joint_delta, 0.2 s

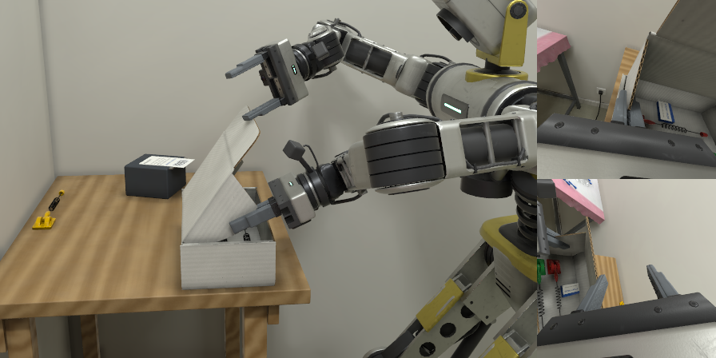R joints 113 49 -95 129 -136 50 -5, 480 -46 300, 80 51 -32, 37 0 93, 69. L joints 94 29 -113 125 -164 89 112, 498 85 109, 91 2 -41, 3 -100 2, 2. Torso joints 288. Base. Camera 562 1063 485, -11 -95 -29, -99 11 1

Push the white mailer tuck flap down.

R482505499524474514521501 L500500501498502497500501
